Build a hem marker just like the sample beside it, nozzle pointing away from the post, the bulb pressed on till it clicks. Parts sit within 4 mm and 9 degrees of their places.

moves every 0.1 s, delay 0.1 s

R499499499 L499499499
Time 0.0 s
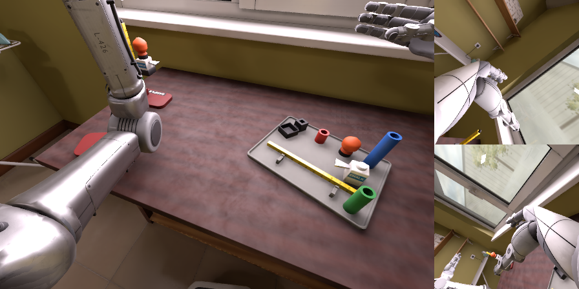C545 R571520344403492521521502598104t509490633i525612635m507613635r489613631e649580252 L428485381528495596595512473104t509510633i525388635m507387635r489387631e451577336

R499497499 L499498499
R499494499e499496502 L499494499e500497499
R499488499e499490502 L498489498e500491499
R498483498e499485501 L498483498e500486499
R498479498e499480501 L498479498e500482499
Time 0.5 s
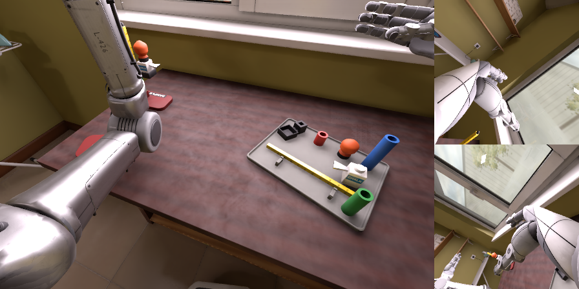C545 R571520344403492521521502598104t509490633i525612635m507613635r489613631e649580252 L428485381528495596595512473104t509510633i525388635m507387635r489387631e451576336

R499474499e500476502 L499475499e501477500
R499470499e500473504 L499471499e501473501
R499471499e500474504 L499472499e500474501
R499475499e500477502 L498474499e500477500
R499478499e499479502 L498478499e500480499
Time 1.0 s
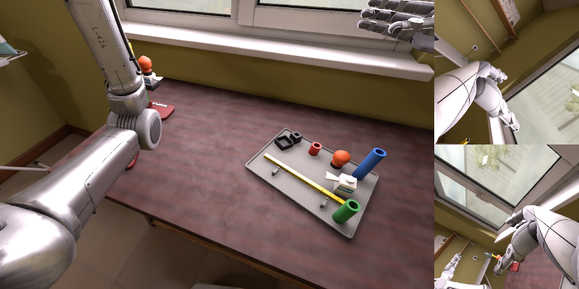C545 R571518344403492521521502598104t509490633i525612635m507613635r489613631e650578252 L428484381528495596595512473104t509510633i525388635m507387635r489387631e451575336

R499477499e499479502 L499477499e500480499
R498476499e499478502 L499477498e500479499
R498476499e499478502 L498477498e500479499
R499476499e499478502 L498476499e501479499
R499474499e500477502 L498475499e501477500
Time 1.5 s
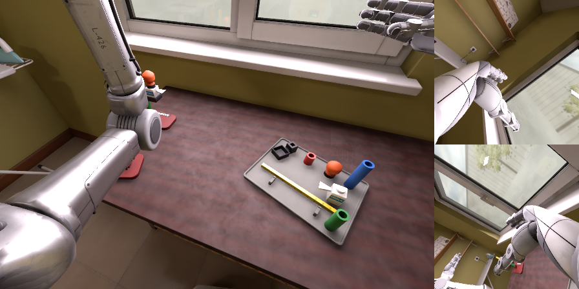C545 R571519344403492521521502598104t509490633i525612635m507613635r489613631e650579252 L427484381528495596595512473104t509510633i525388635m507387635r489387631e451575336

R499476498e500478502 L499476499e500479500
R499478498e499480502 L499479499e500481499
R498478499e499480502 L499478499e500481499
R498477499e499479502 L498478498e500480499
R498477499e499478502 L498477498e500479499
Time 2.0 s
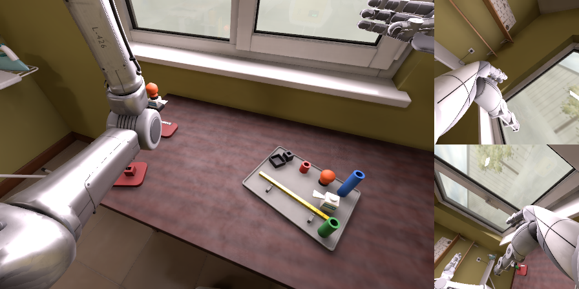C545 R571518344403492521521502598104t509490633i525612635m507613635r489613631e650578252 L428484381528495596595512473104t509510633i525388635m507387635r489387631e451575336

R499476498e499478502 L498477498e500479499
R499475499e499477502 L499475499e501478500
R499477499e499478502 L499477499e500479499
R499479499e499480501 L498479499e500482499
R498483498e498484500 L498483498e500486498
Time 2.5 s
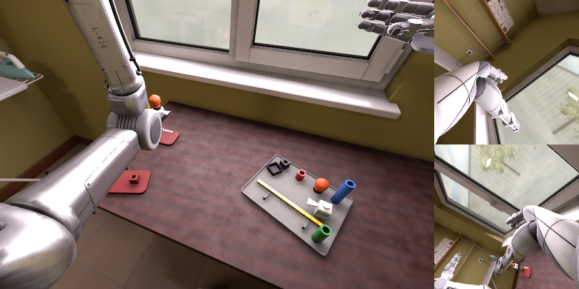C545 R571519344403492521521502598104t509490633i525612635m507613635r489613631e650579252 L428484381528495596595512473104t509510633i525388635m507387635r489387631e451575336

R498487498e498489501 L498488498e501491498
hold
R499497499
hold
hold
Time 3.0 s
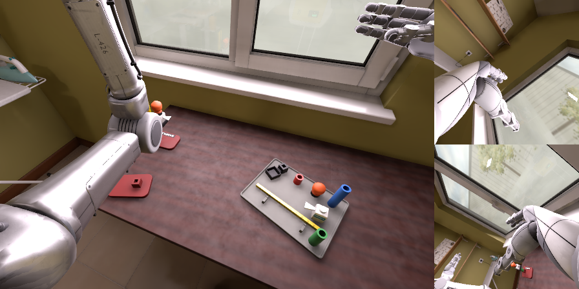C545 R571520344403492521521502598104t509490633i525612635m507613635r489613631e649580252 L428486381528495596595512473104t509510633i525388635m507387635r489387631e451577335

hold
hold
B498497500
B493490500
L500498498 B485480500
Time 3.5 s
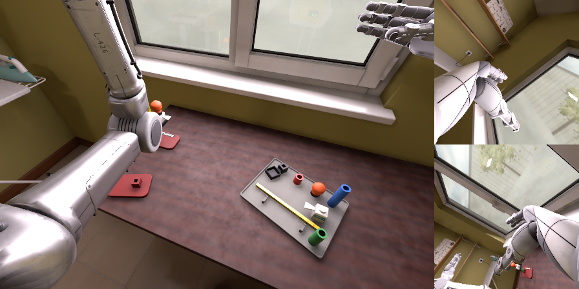C546 R571520343403492521521502598104t509490633i525612635m507613635r489613631e650580251 L428486381528496596595512473104t509510633i525388635m507387635r489387631e452576335

B478470500
B472462500
B468455499
B463450499
B461446500
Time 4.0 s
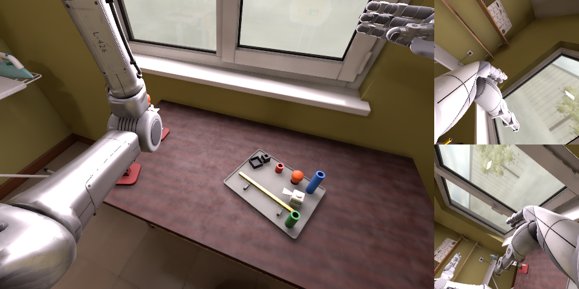C546 R571520343403492521521502598104t509490633i525612635m507613635r489613631e650580251 L428485380528495596595512473104t509510633i525388635m507387635r489387631e451576335

B459444500
B459443500
B460445499
B463448499
B466454499
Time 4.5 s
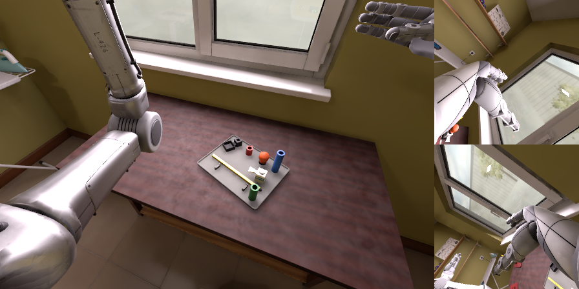C545 R571520344403492521521502598104t509490633i525612635m507613635r489613631e649580252 L428485381528495596595512473104t509510633i525388635m507387635r489387631e450576336

B471461500
B477468500
B483477500
B490487500
hold
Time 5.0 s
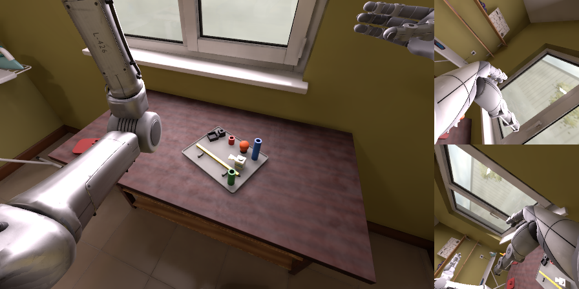C545 R570520344403492521521502598104t509490633i525612635m507613635r489613631e648579253 L427485381528495596595512473104t509510633i525388635m507387635r489387631e449577336

hold
hold
hold
hold
hold
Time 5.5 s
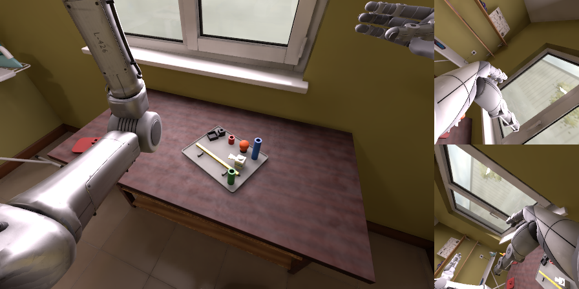C545 R571520343403492522521502598104t509490633i525612635m507613635r489613631e650580251 L428485381528495596595512473104t509510633i525388635m507387635r489387631e451576335

hold
hold
hold
Lr500501500
Lr499519501
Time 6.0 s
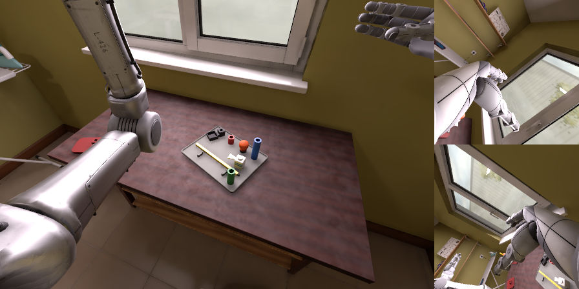C545 R571520343403492521521502598104t509490633i525612635m507613635r489613631e649580251 L428485381528495596595512473104t509510633i525388635m507387635r489387631e451576335

Lr499551488
L499499498i501500500r500566456
Lr501547446
Lr502519458
hold
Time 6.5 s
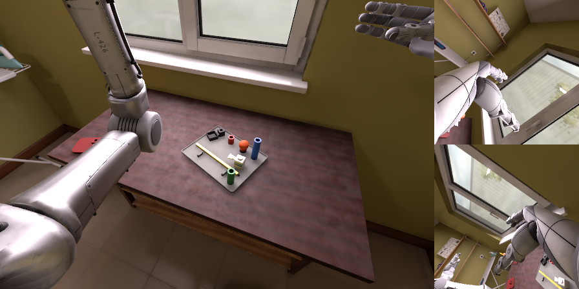C545 R571520343403492521521502598104t509490633i525612635m507613635r489613631e649580252 L428485380528495596595512473104t509510633i526388635m507387635r489457580e451576336

Lr501501493
L499501499t500497501i500502501m500501500r500499495
L503510499497504501500t501493501i500505501m500505500e488508498
L507522499493508502500t502490501i500509501m500508500e483514497
L510532499490512503500t502489500i500509500m500510500e489517495
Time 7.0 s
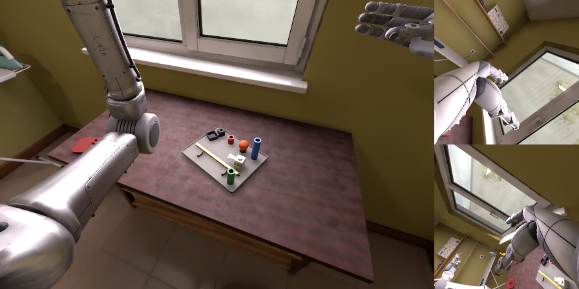C545 R571520343403492521521502598104t509490633i525612635m507613635r489613631e649580252 L430490381533500594594512468093t510503634i526396637m506392635r489457572e447579335

L514538499488514503500t501491499m500511500e499518494
L516539500488515505500t501491500m500511500e500519493
L516539500488515506500t501491500i500502498m500511500e487522492
L515539500488515506500t502490500i500506499m500511500e483522491
L513540500489515506500t502490500i500509500m500511500e489521490
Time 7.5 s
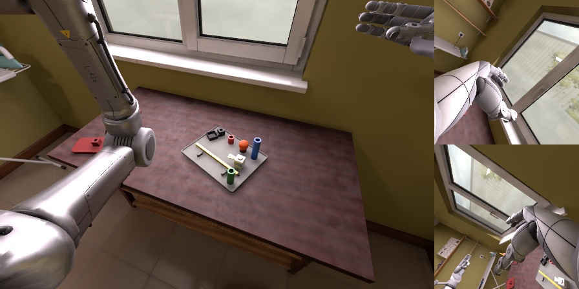C545 R571520344403492521521502598104t509490633i525612635m507613635r489613631e649580252 L439510381554522581581511443066t512488634i525403635m506409635r489457572e443589331

L514540500489516507500t502490500i500510500m500511500
L516539500490516508500t501491500i500511500m500511500e491521489
L517539501490515509500t501491500i500511500m500510500e481522487
L515540501491515509500t501493500i500511500m500505500e483522486
L515539501491515509500t500498500i500510500m500503500e491520487
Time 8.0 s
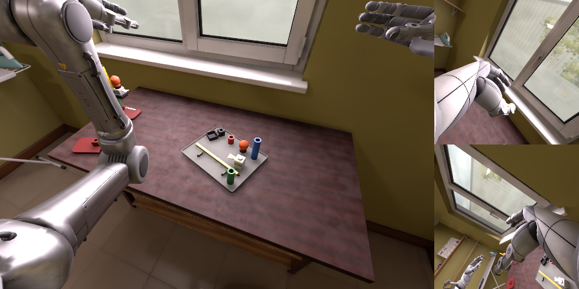C545 R571520344403492521521502598104t509490633i525612635m507613635r489613631e649580252 L449532381569543559562509422036t514475634i526420636m506425635r489457572e438600325

L516539501492515510500t500498500i500505500e487519486
L517539501493515511500t500497499m500503499e469519483
L516539501493515511500t502480495i499508498m500510497r500500497e453517481
L516539501494515510500t500499500i500501500m501500500r500500499e450512480
L516539501495516510500t500491498i499506499m500504499r500500499e452508480
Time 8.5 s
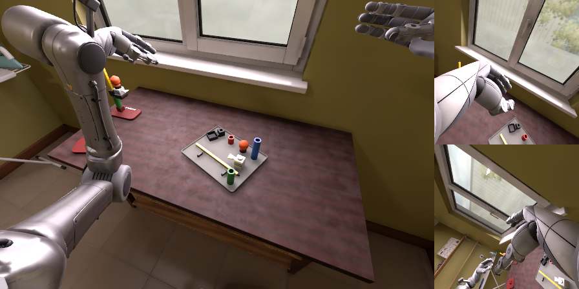C545 R571520344403492521521502598104t509490633i525612635m507613635r489613631e649580252 L458553381571562533537507407016t517462632i525430634m507432634r489457570e422609317

L517539501496516511500t498510503i501497501m500495502r500500502e456503482
L518539501496515512500e467501486
L518539501496515512500m500496501r500500501e482502490
L518539501497515511500
L519539501498515512500t500501500
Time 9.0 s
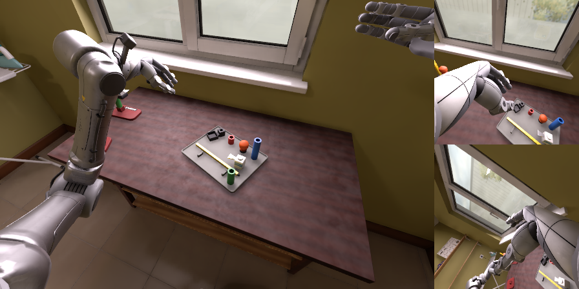C545 R571520344403492521521502598104t509490633i525612635m507613635r489613631e650580252 L468575381562578510509505401029t515472635i526427635m507427635r489457571e409611310

L518538501499515512500
L518538501500515512500
L518539500501515512500
L519539500501515512500
L519538500502515512500
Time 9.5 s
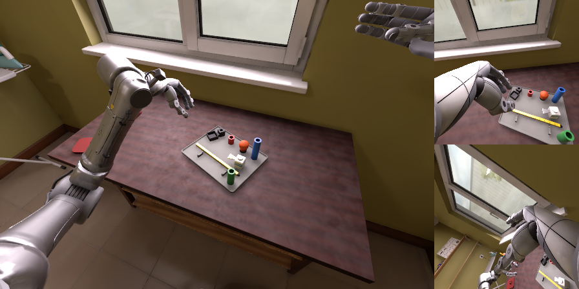C545 R571520344403492521521502598104t509490633i525612635m507613635r489613631e649580252 L477596381544590495481503402029t515472635i526427635m507427635r489457571e408612309

L519538500503515512500
L519538499503515511500
L519539499503515511500
L519539499504515511500
L519539498505515511500
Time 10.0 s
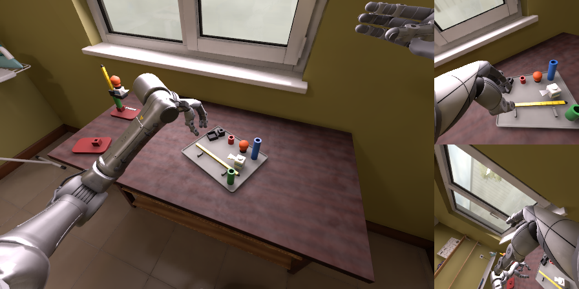C545 R571520344403492521521502598104t509490633i525612635m507613635r489613631e649580252 L486617381522597490455501411029t515472635i526427635m507427635r489457571e411613309

L519538498506515510500
L519537498507515510500
L518536498507514509500
L514531498505512507500
L510523498504509505500
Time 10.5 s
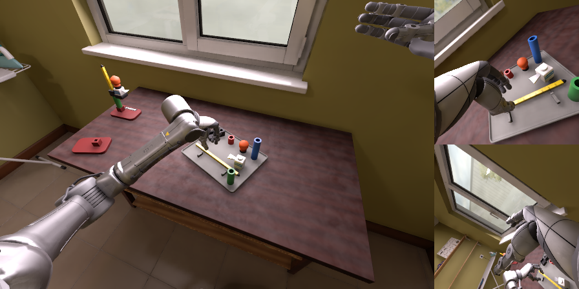C545 R571520343403492521521502598104t509490633i525612635m507613635r489613631e649580252 L495636380503600497434500425029t515472635i526427635m507426635r489457571e415615308

L505512498503505503500
L502504499
hold
L499499499
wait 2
L499498499
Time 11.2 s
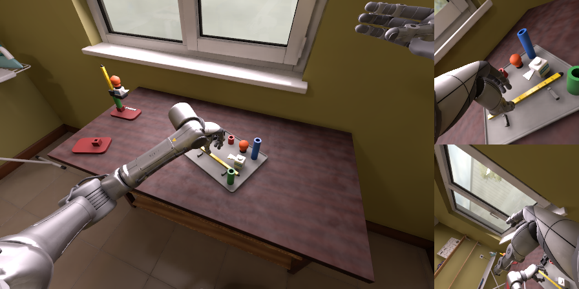C545 R571520344403492521521502598104t509490633i525612635m507613635r489613631e649580252 L497639380500600500431500428029t515472635i526427635m507426635r489457571e415616308

L498498498
hold
hold
hold
L500506499
L501514499
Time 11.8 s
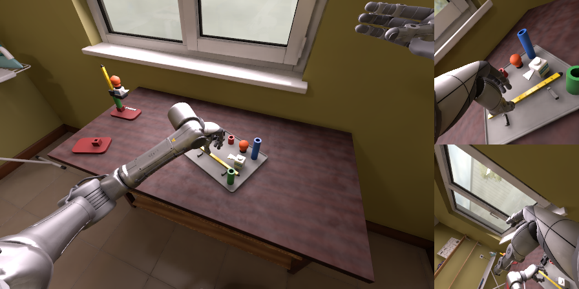C545 R571520344403492521521502598104t509490633i525612635m507613635r489613631e649580252 L496639380500600500431500428029t515472635i526427635m507426635r489457571e415616308

L501520499
L501520500
L500518499
L499515499
L499508499
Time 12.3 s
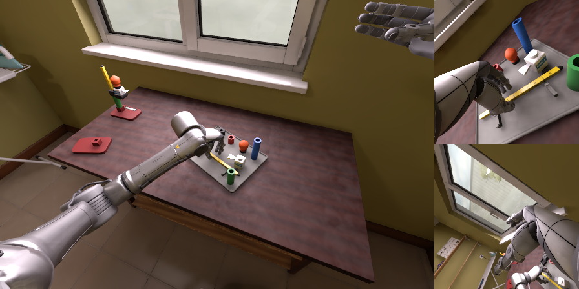C545 R571520344403492521521502598104t509490633i525612635m507613635r489613631e649580252 L497649380500600500431500428029t515472635i526427635m507426635r489457571e416620305

hold
hold
hold
L499501499t500497500i500502500m500502500
L499500499t501494500i500505500m500505500
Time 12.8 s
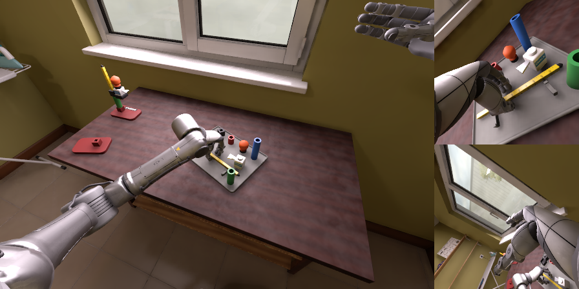C545 R571520344403492521521502598104t509490633i525612635m507613635r489613631e649580252 L497650380500600500431500428029t515472634i526427635m507427635r489457571e417620305

hold
L499500499t501494500i500505500m500505500
Lt501494500i500505500m500505500
Lt501494500i500505500m500505500
Lt501493499i500505500m500505500
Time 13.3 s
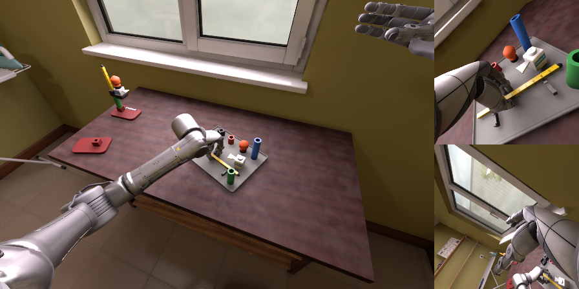C545 R571520344403492521521502598104t509490633i525612635m507613635r489613631e649580252 L497649380500600500431500428015t516466635i526435636m507435635r489457571e417620305

Lt501493499i500505500m500505500
Lt501493500i500506500m500505500
Lt500498500i499501500m500501500
Lt501494498i499502499m500502499r500500499
Lt501489496i498504498m500504498r500500497
Lt501487495i499506497m500505497
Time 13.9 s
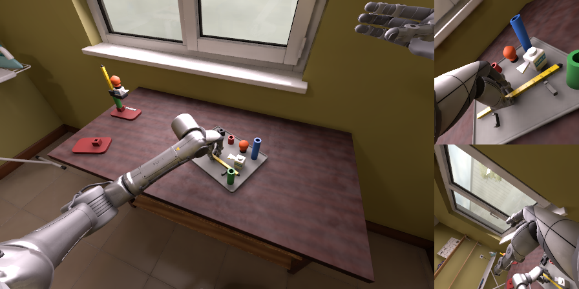C545 R571520344403492521521502598104t509490633i525612635m507613635r489613631e649580252 L497649380500600500431500428009t516464635i526438636m507438636r489457571e416620305

Lt501488496r500500497
L499497499t501487496i499507498m499506497r500500497
L499485499t501487496r500500497
L497471498499499499500t501487496r500500497
L491464493495494497500t501487497r500499497
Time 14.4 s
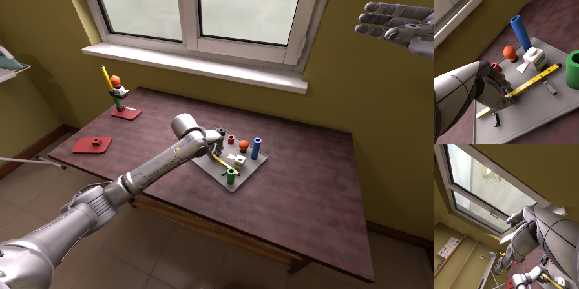C545 R571520344403492521521502598104t509490633i525612635m507613635r489613631e649580252 L497646380500600500431500428007t516462634i526439636m506439635r489457566e416618306

L484467487491490494500t501487497r500499497
L477475486489487492500t501487497m500506498r500499497
L472483489489485491500t501487496
L468488494490484491500t501487496r500499498
L465491497491484491500t501487495
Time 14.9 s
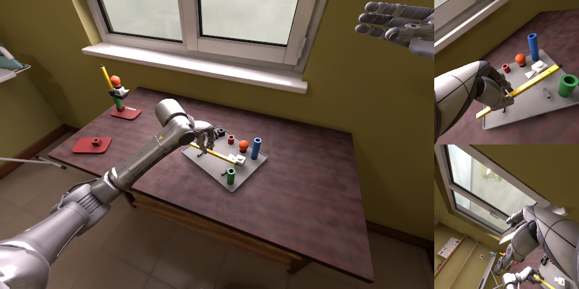C545 R571520344403492521521502598104t509490633i525612635m507613635r489613631e649580252 L488633374514598486447495415007t516462635i526439636m507439636r489455562e409619303

L463492499493484490500t501488496r500498499
L461492501494483490500t501488496
L461492501494483490500t501488496
L460493502495483490500t500487496
L460494503496483490500t500487496
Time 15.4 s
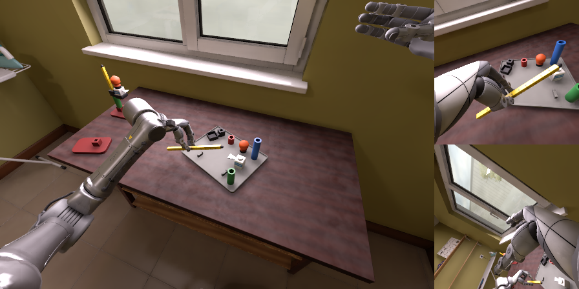C545 R571520344403492521521502598104t509490633i525612635m507613635r489613631e649580252 L470629375536592482473492404007t516462634i526439636m507439636r489453560e400622293

L460494503497483490500t500487496
L459494503497483489500t500487496
L460494503498483489500t500487496e494509480
L460494503499483490500t500487496
L461494502500483490500t500487496
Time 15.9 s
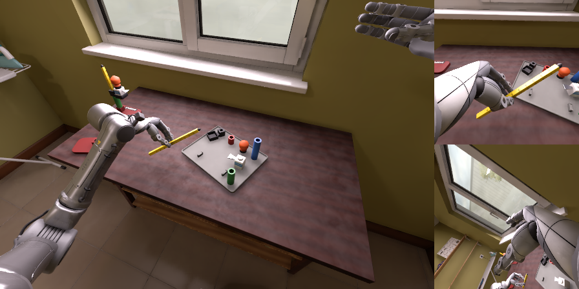C545 R571520344403492521521502598104t509490633i525612635m507613635r489613631e650580252 L451625377557582492501489401007t516462634i526439636m507439636r489453560e395626282

L462494503501482490500t500488496
L463494503502482490500t500488496
L464494503502483490500t500488496
L465495502503483490500t500487496
L466494503504482490500t500487496
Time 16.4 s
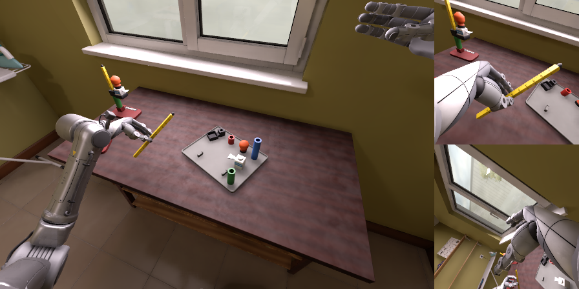C545 R571520344403492521521502598104t509490633i525612635m507613635r489613631e650580252 L432622380570570513529489405007t516463634i526439636m507439636r489453560e395630272

L467494503505482491500t500487496
L467494503505482491500t500487496
L468494503506483491500t500487496
L468495503506482492500t500487496
L469495503507482493500t500487496
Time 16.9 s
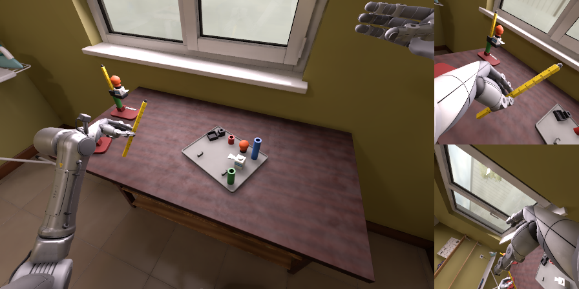C545 R571520344403492521521502598104t509490633i525612635m507613635r489613631e650580252 L415619383572555541555489417007t516463634i526439636m507439636r489453560e401636265

L471495504508482493500t500488496
L471495504509482494500t500488496
L472495504509482494500t500488496
L472494505509482495500t500487496
L473494505509482496500t500487496
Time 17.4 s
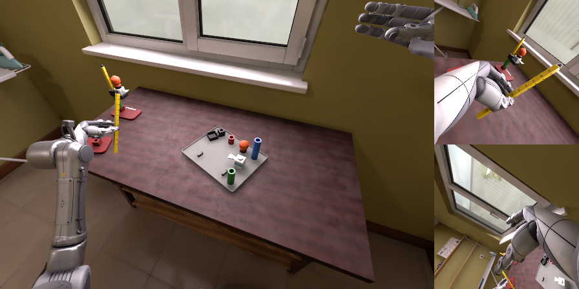C545 R571520344403492521521502598104t509490633i525612635m507613635r489613631e650580252 L399616387561539569577492437007t516463634i526439636m507439636r489453560e414641264

L474494506510482496500t500488496e528505508
L474495506510482497500t500488496e520504505
L473495506511482497500t499488496e515502505
L473494506511482498500t499488497e517501508
L474493507511482499500t499488497e526500517
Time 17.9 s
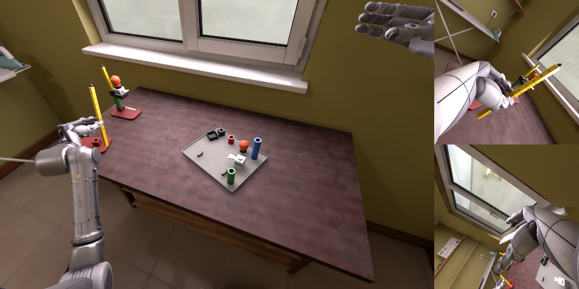C545 R571520344403492521521502598104t509490633i525612635m507613635r489613631e650580252 L384612391538522590593495462007t516463634i526439636m507439636r489453560e423643266

L474493508511482499500t499487496e538497526
L474495508511482500500t499487496
L475498508511482501500t499487496
L477504507510483501500t499488496e548485539
L486511505507489500500t499488496e531489525
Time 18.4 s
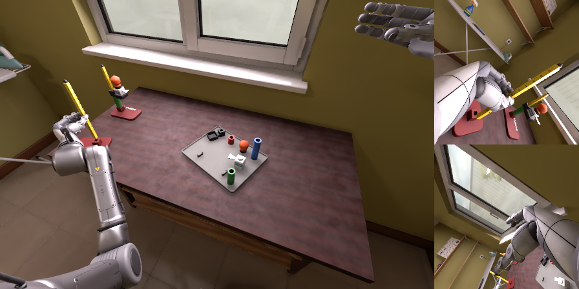C545 R571520344403492522521502598104t509490633i525612635m507613635r489613631e649580252 L369610394509505600600499491007t516463635i526439636m507439636r489453560e443640281

L494516503t499488496e516495511
L498511500501498500500t499487496e507498504
L500504500t499487496e504498503
Lt499488496
Lt499488496
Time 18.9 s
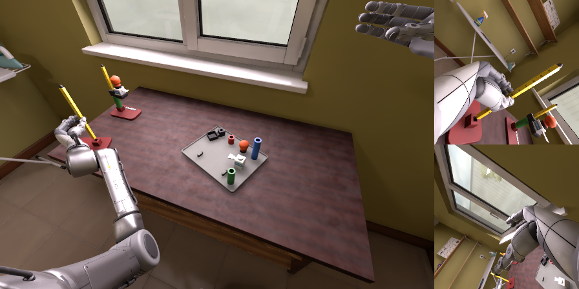C545 R571520344403492521521502598104t509490633i525612635m507613635r489613631e650580252 L366615396501500600600500499007t516463634i526439636m507439636r489453560e447638283

Lt499488496
L499501498501498500500t499488496
L500503498501496500500t499488497
L501504498501496501500t499488497e518493511
L502504499501496501500t499488497e515493509
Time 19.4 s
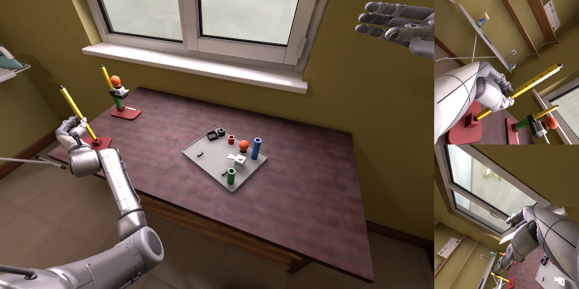C545 R571520344403492521521502598104t509490633i525612635m507613635r489613631e650580252 L367616396498499600600500502008t516463635i526439636m507439635r489453560e452637286

L500505498t499487496i499506498e510495506
L500505499t499487496e506497504
L499505499t499487496
L499505499t499488496m500506497
L498508499t499488496
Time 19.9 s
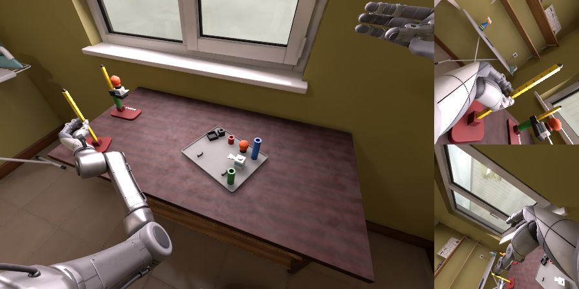C545 R571520344403492521521502598104t509490633i525612635m507613635r489613631e650580252 L367618395495499600600501505007t516463635i526439636m507439636r489453560e454636287

L499512499t499488496
L499513499t499488496
L499511499t499488496
L499507499t499488496
Lt499488496
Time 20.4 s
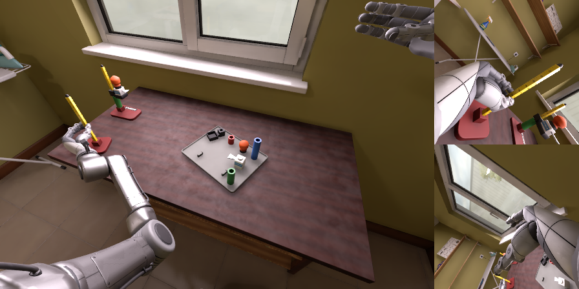C545 R571520344403492521521502598104t509490633i525612635m507613635r489613631e649580252 L367624395495499600600501505007t516463634i526439636m507439635r489453560e456635288

Lt499488497
Lt499488497
Lt499491497i499504498m499504498
Lt500497499i500501499m500501499
Lt500500499i500499500m500499500
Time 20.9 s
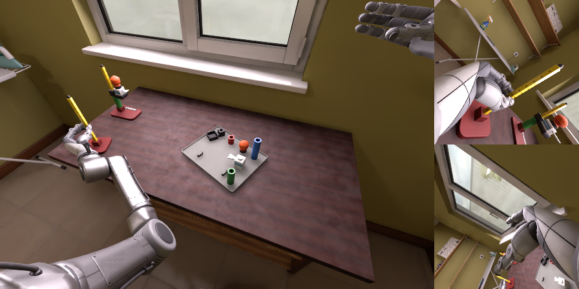C545 R571520344403492521521502598104t509490633i525612635m507613635r489613631e649580252 L367624395495499600600501505008t516463634i526439635m507439635r489453560e456635288

Lt500501500
Li500499500m500499500
Lt500501500i500499500m500499500
Lt500503500i500497500m500497500
Lt499506500i500492500m500493500r500501503
